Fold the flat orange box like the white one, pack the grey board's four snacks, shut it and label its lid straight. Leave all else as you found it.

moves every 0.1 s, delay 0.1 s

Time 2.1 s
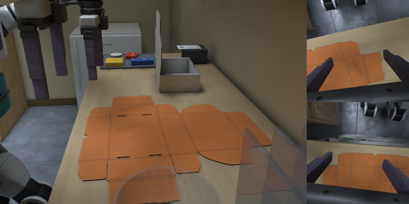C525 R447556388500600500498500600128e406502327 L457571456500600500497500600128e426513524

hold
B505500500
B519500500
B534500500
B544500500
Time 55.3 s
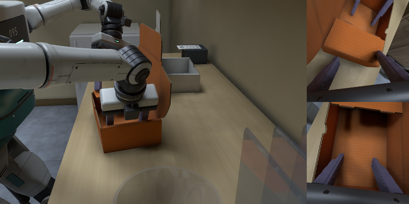C525 R482601414487586549597500526070e441527327 L469586449504585447433464435095e434521551

L508507496515501489500
L507506498516504491500
L507504500517505492500
L505502501517506492500e507476466
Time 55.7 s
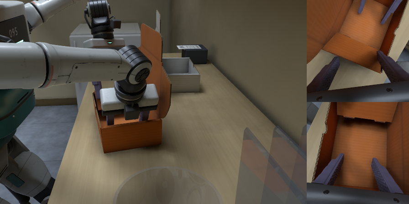C525 R482601414488586549597500525070e441527327 L471588448517592466432486428096e439510540

L504500501517506492500
L503498501517505492500
L502496501517505492500
L501495501517506492500
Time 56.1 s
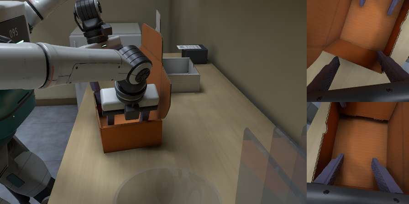C525 R483601414488586549597500525070e441527327 L472589449526596493428514432096e442500524

L502495500517510495500
L502497500515514499500
L502502500511517503500
L502508504508515506500
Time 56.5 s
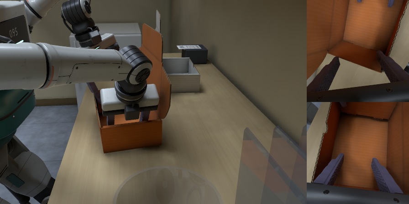C525 R483601414488586549597500525070e441527327 L472587448533594511423534446095e442495510

L499515506505511506500
L497522507504506504500
L496528507503504503500
L495530507
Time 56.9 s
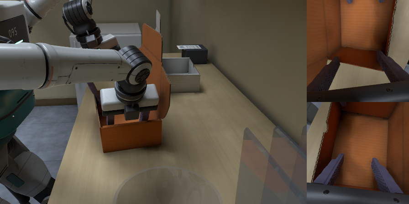C525 R482601414488586549597500525070e441527327 L473587448531594512415534459095e444497509

L496518510
L497505512
L498503513
L498507511
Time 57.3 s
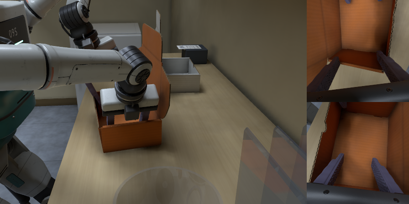C525 R482600414487586549597500525070e441527327 L473588448534593513415537462095e443497509

L497516508e504505502
L495524506502501505500
L495525506
hold
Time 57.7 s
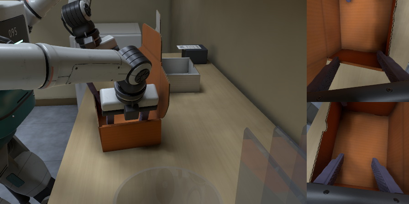C525 R482601414488586549597500525070e441527327 L472588449534593513415536462096e443496510

hold
hold
L502513510500503507500
L508504513500504507500
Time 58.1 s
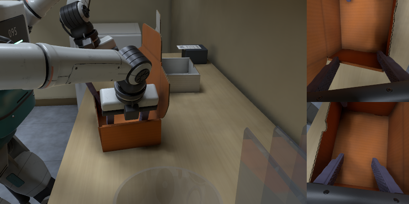C525 R482601414488586549597500525070e441527327 L472588449535593514415537462096e443496509

L508503513501504507500
L504507511501503506500
L500514507
L498521506502502504500
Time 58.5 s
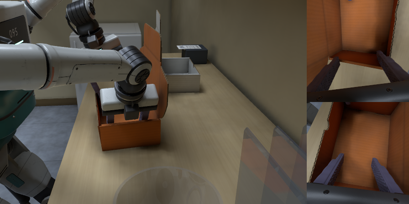C525 R482600414487586550597500525070e441527327 L474588451532594511413534465095e443497513

L497526506
L496528506
L496528506502502507500
hold
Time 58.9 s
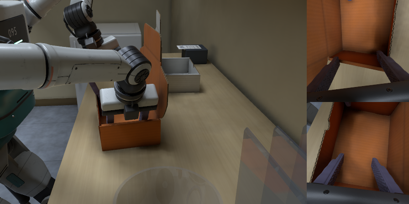C525 R482600414488586550597499525070e441527327 L474589451535593512414537465096e444497512

hold
R499510497 L495526506
R499505497e500495500 L495521506e507506502
R499497497e500487500 L495513506e507498502
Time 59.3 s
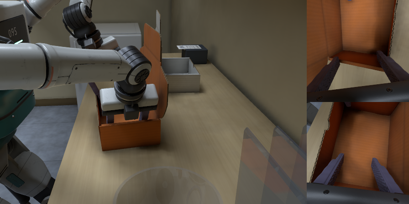C525 R482600414488586550597500525070e441527327 L475589451536592512414538466096e444497511

R500486497e500481500 L495502506e507492504
R501474499e499476500 L496489505e505487506
R500474500e500475500 L498481502e503483505
R500478500e500477501 L499479500e502481503
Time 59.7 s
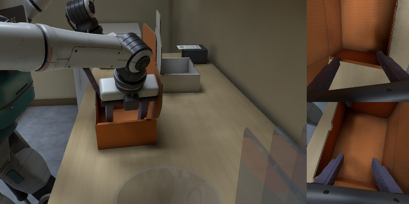C525 R482593414487587548597500526070e441520327 L474585452531594513412534467095e445492511

R500481500e501479501 L500481500e501481501
R500481500e500480500 L500481501e501481501
R500481500e500480500 L500481501e501480500
R500483500e501481500 L500483500e501480499
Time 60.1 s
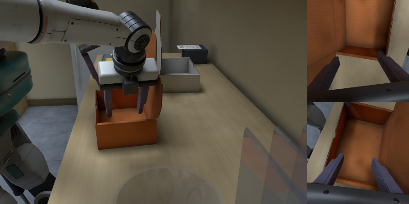C525 R482584414487587548597500526070e441510327 L473576452529595512411532467095e445483512

R500489500e501484501 L500488500e502483498
R500496500
hold
hold
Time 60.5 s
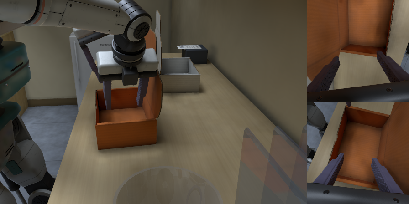C525 R482580414487587548597500526070e441503327 L473572452529595512411532467095e445476512

hold
hold
R501483495500500500496 L495498524502507502504
R503469486501501500491 L489497549504513503507
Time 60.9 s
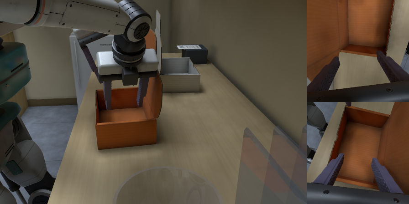C525 R482580414487587548597500526070e441504327 L473572452529595512411532467095e445477512

R506473470 L486496560505515504500
R508486454501501500491 L486496558505516504510e472502555
R510493445501501501500 L487496557506516504500
R511493445501501501494e481503484 L487496558506515504504
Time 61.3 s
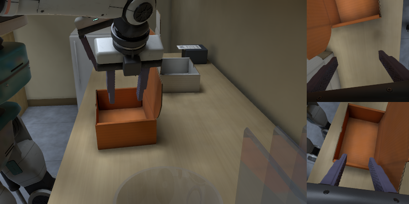C525 R485569398488586550597500524055e434502321 L467570478527596512404528493105e436477535

R510493447501501501500e485503488 L487496559506515505500
R510493446500502500494e487502490 L486496559506516505503
R511494445500502500500 L487496558506516504500e453540548
R510494449 L487496559506515504503e451548542
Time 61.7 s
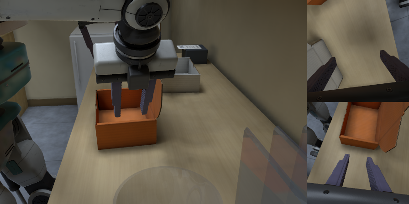C525 R490566374489585552598500521043e427504315 L461568503524596513404522518112e417484558

R506496469 L487496560507515504500
R502499490500500500500 L487496560507515504503
L487496560506515504500
L487496559506515505503
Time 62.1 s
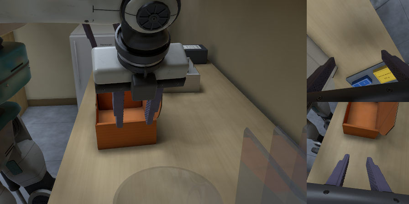C525 R492564363489584552598500521043e426505313 L455566528522596515410515541118e394505574

L487495559507515505500
L487495560507515504503
L486495560507515504500
R500500500 L487496556506514504500
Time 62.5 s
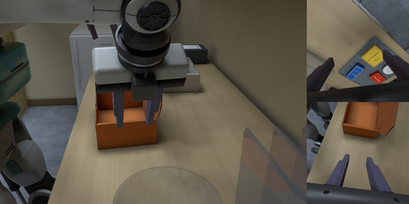C525 R492564363489585552598500521043e426505313 L450564553521596517422506562124e375524575

L492498536504509503500
L497499514
hold
hold
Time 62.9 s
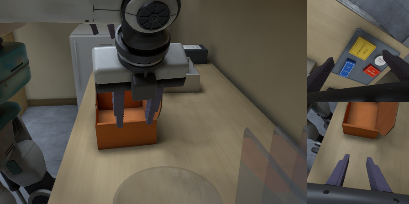C525 R492564363489585552598500521043e426505313 L447564566520596519429501570124e368531574

hold
L500500501
L500499501
L499499501
hold
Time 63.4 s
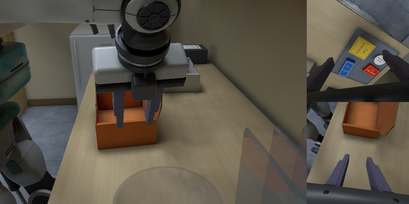C525 R492564363489585552598500521043e426505313 L447564566520596519429500570124e369530574

hold
hold
L504505507496487502477
L509510514492474503500
L511512517491470503500
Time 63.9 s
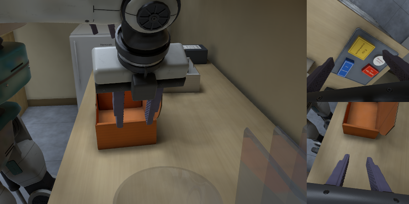C525 R492564363489585552598500521043e426505313 L447564567517597519424501565124e370529574

L510512516491470503500
L509514516491470503500
L510519516491470503500
L509530514492474503500
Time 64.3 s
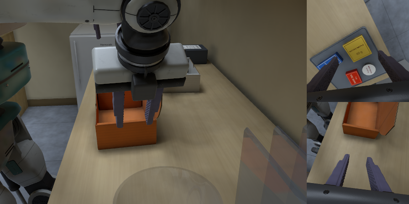C525 R492564363489585552598500521043e426505313 L451570574505599509403503523101e376522575

L507537512493479502500
L504526507496487501500
hold
L500500500
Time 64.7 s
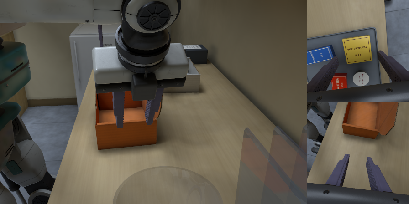C525 R492564363489585552598500521043e426505313 L454583579499600500400499491101e380519576

hold
hold
hold
L500500499
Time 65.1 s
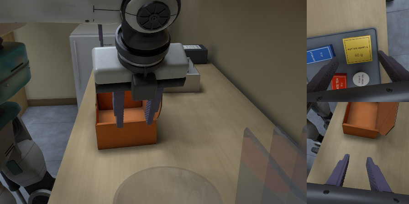C525 R492564363489585552598500521043e426505313 L454583580500600500400500491101e380520576

L500500498
hold
hold
hold
L500513500
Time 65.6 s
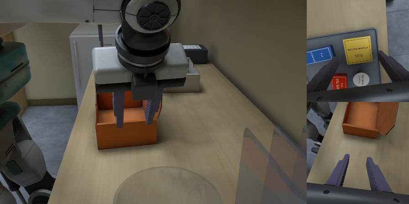C525 R492564363489585552598500521043e426505313 L454583579500600500400500491101e380520576

L500526500500501500500
L500531500
L500528500
L499523500
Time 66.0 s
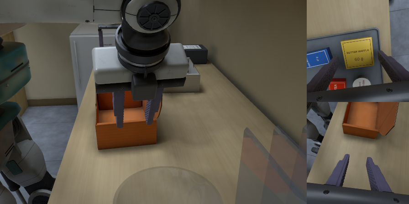C525 R492564363489585552598500521043e426505313 L454590579500600500400500492101e380520576

L499516500500500499497
L500508500
hold
hold
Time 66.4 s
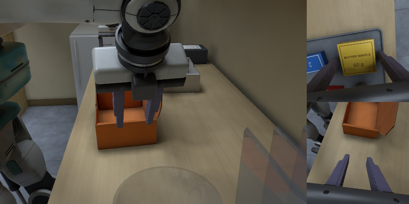C525 R492564363489585552598500521043e426505313 L454599579500600500400500492101e380520576

L500500500500500500496
L500500500500500500497
hold
L500500500500500500497
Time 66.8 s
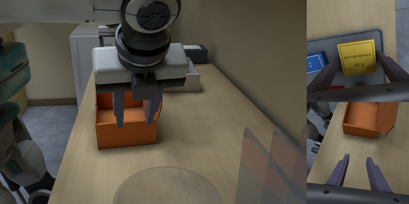C525 R492564363489585552598500521043e426505313 L454599579500600500400500492095e380520576

hold
L500500500500500500497
hold
L500500500500500500497
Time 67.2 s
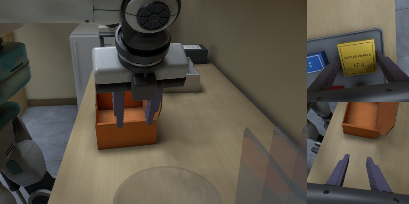C525 R492564363489585552598500521043e426505313 L454599579500600500400500492089e380520576

hold
L500500500500500500497
hold
hold
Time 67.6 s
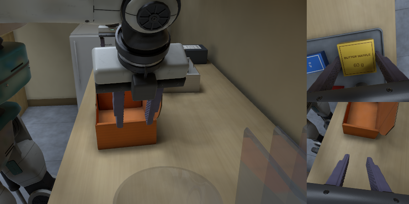C525 R492564363489585552598500521043e426505313 L454599579500600500400500492085e380520576

L500499500500500500497
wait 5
L500496500
L500473500
L501449497500502500500
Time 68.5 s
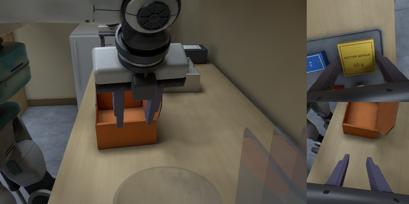C525 R492564363489585552598500521043e426505313 L454597579500600500400500492083e380520576

L502441485500506500500
L504447471500510501500
L506465455500516501500
L507483443500521501500
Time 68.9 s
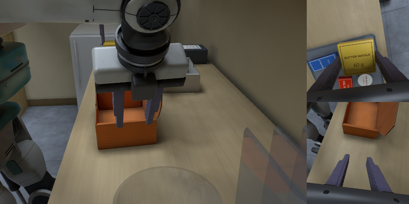C525 R492564363489585552598500521043e426505313 L456574570501600500400501504083e380518576

L507495437500524500500
L508500435500524500500
L508502435499524500500
L508502435499524501500e536480492
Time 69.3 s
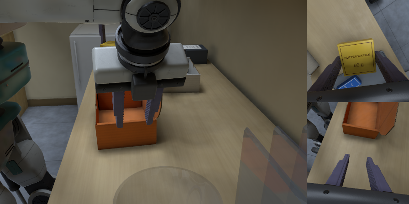C525 R492564363489585552598500521043e426505313 L459571543500600501407500538083e390513575

L508502434499524501500e541478488
L508501434499524500500e544478483
L508502435499524500500e547481478
L508502435499523500500e548482473
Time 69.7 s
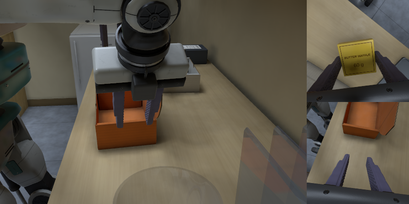C525 R492564363489585552598500521043e426505313 L462572515500600501427499568083e408504570

L508502434499523500500e549485467
L509502434499523500500e548486461
L511502434498521500500e546489455
L513502435498518500500e542493452
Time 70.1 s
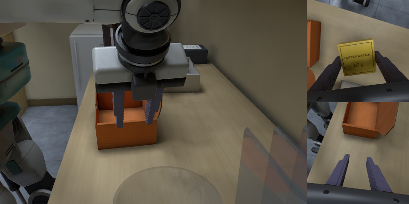C525 R492564363489585552598500521043e426505313 L466572491500600501451499587083e429497555

L516503436499514500500e539496448
L517503436499511500500e535500445
L518503436499509500500e529502443
L519505438499508499500e524505442
